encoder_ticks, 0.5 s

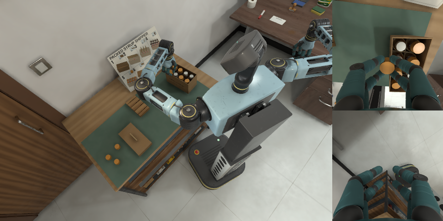R joints 77 125 -88 97 -84 80 -10, 189 -647 169, 0 0 -100, -95 32 0, 20, tips 19 -18 131, 19 18 131, -19 18 131, -19 -18 131. L joints 87 29 -88 82 -93 91 -13, 525 113 172, -1 0 -100, 40 -92 -1, 9, tips 19 11 131, 19 -14 131, -19 -14 131, -19 13 131. Torso joints 778. Base. Camera -236 411 1148, 46 -12 -88, -46 -88 -12
2924,3474,1046,3151,1095,2964,1931,20,19,-18,131,19,18,131,-19,18,131,-19,-18,131,3034,2374,1051,2986,995,3083,1902,9,19,11,131,19,-14,131,-19,-14,131,-19,13,131,778,0,0,2048

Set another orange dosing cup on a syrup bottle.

2924,3475,1047,3153,1096,2964,1931,20,19,-18,131,19,18,131,-19,18,131,-19,-18,131,3031,2279,1048,2877,983,3068,1882,0,19,6,129,19,-5,128,-19,-5,128,-18,3,128,778,0,0,2048
